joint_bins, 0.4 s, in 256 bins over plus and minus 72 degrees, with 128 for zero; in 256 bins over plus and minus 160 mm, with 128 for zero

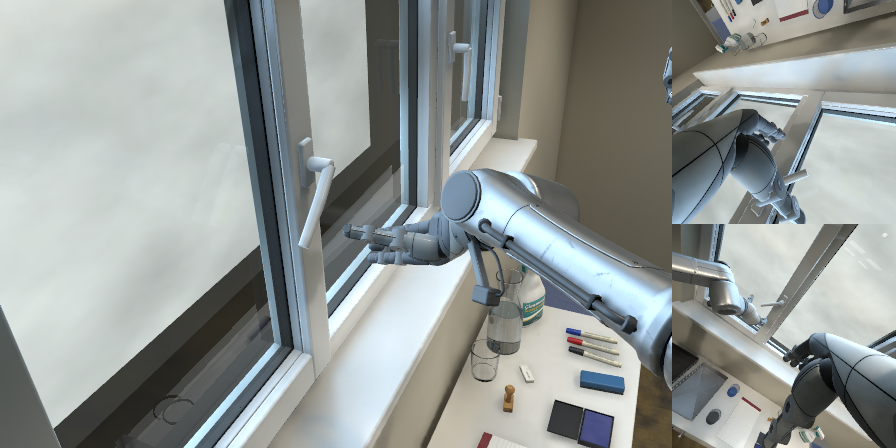R joints -14 147 82 75 121 -109 42, 401 -276 1727, 0 0 -100, 100 0 0, 104, tips 9 -10 133, 25 112 135, 7 113 135, -11 113 131. L joints 141 27 -127 57 -49 33 90, 780 -86 1553, 98 19 -10, -8 75 65, 104, tips 9 10 133, 25 -109 136, 6 -113 136, -12 -114 132. Torso joints 842. Camera 489 510 1967, 42 -76 -50, -89 -46 -6

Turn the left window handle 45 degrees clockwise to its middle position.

129 127 128 129 128 128 129 255 128 128 128 128 128 128 128 128 128 128 128 128 129 129 128 130 127 128 130 255 128 128 128 128 128 128 128 128 128 128 128 128 128
